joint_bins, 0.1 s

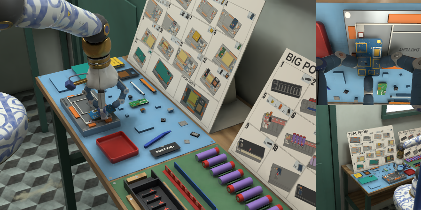R joints -106 -51 -104 125 -65 56 -20, 427 -95 41, 6 -1 -100, 50 87 3, 39, tips 0 -28 133, 25 15 132, -22 13 132. Torso joints 479. Base. Camera 40 -1073 717, 42 74 -53, 87 -49 0

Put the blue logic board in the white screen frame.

129 130 129 133 126 125 132 43 128 128 128 128 128 128 128 128 128 128 128 128 128
